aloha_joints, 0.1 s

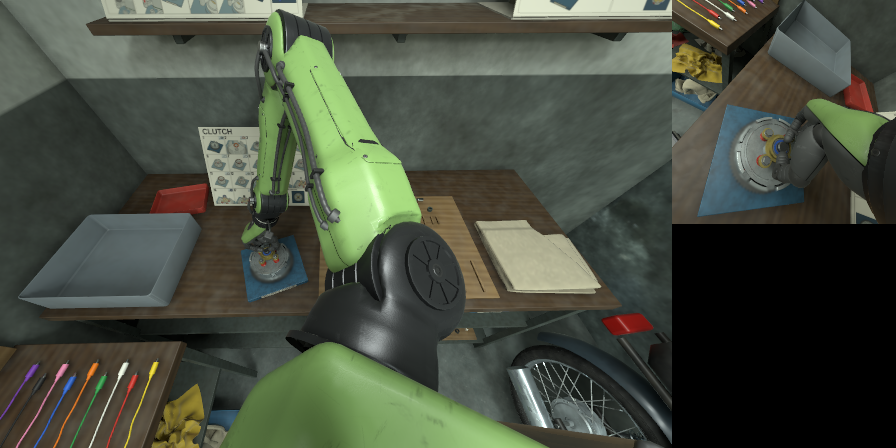R joints -60 135 115 -14 117, 417 -311 101, -22 -8 -97, 91 33 -24, 9, tips 17 30 107, 18 63 108, 7 45 63, -10 43 55. Torso joints 795. Base. Head -66 52. Camera 80 -69 693, 25 -56 -79, -91 -41 0
[-1.053, 2.362, 2.007, -0.249, 2.049, 0.10, 0.017, 0.030, 0.107, 0.018, 0.063, 0.108, 0.007, 0.045, 0.063, -0.010, 0.043, 0.055, 0.795, 0.000, 0.000, 0.000, -1.153, 0.909]

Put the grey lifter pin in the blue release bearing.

[-1.056, 2.362, 2.005, -0.248, 2.048, 0.10, 0.017, 0.030, 0.107, 0.017, 0.064, 0.109, 0.007, 0.045, 0.063, -0.010, 0.043, 0.055, 0.799, 0.000, 0.000, 0.000, -1.152, 0.909]
